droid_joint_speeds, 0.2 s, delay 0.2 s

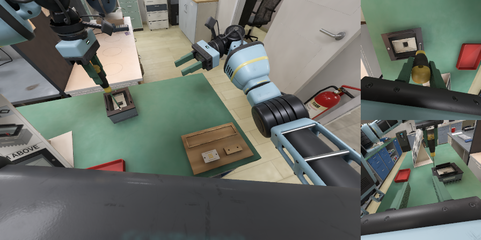R joints 92 0 -29 43 -74 102 -75, 566 27 246, -45 85 -26, 88 47 0, 50. L joints 132 52 -96 97 -77 99 -37, 500 301 241, -1 1 -100, -99 -14 1, 33. Torso joints 447. Base. Head 4 55. Camera 163 5 490, 58 4 -82, 6 -100 0

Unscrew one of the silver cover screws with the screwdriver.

[0.01, 0.00, 0.00, 0.01, 0.00, 0.00, 0.01, 0.55, -0.05, -0.03, 0.09, -0.01, -0.05, 0.06, -2.17, 1.00, -0.004, 0.000, 0.000, 0.00, 0.00, 0.00]
